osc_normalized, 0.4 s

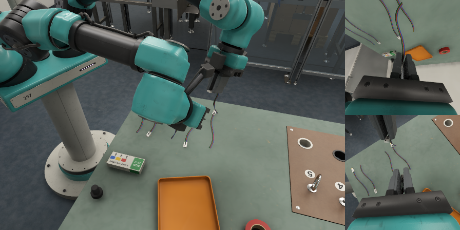R 841 31 973, 3 72 -70, 100 1 5, 9. L 824 135 989, -1 -44 -90, 99 -16 6, 9. Camera 1084 -345 1400, -47 54 -70, 76 65 -1

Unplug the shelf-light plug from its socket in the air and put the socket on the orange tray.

[0.121, -0.121, -0.413, 0.002, -0.075, -0.014, 1.00, 0.025, 0.006, 0.016, 0.178, -0.147, -0.392, 0.99]
